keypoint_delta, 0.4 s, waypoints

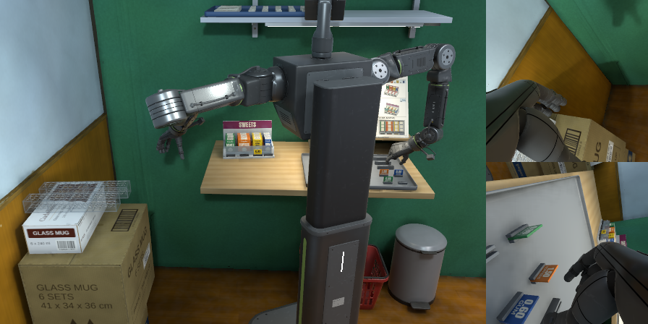R 628 734 1671, -1 85 53, -100 -1 0, 28, tips 13 11 105, 13 67 105, 6 36 62, -8 34 56, -18 33 50. L -261 620 1506, 0 100 0, 72 0 -69, 81, tips 13 10 103, 18 -89 104, 3 -90 105, -11 -90 102, -24 -88 86. Base. Camera 802, 0 40 92, 100 0 0

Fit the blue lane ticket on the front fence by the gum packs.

R524513498506499500497499500t500500500i500500500m500500500r500500499l500500500 L500500500 B500500500
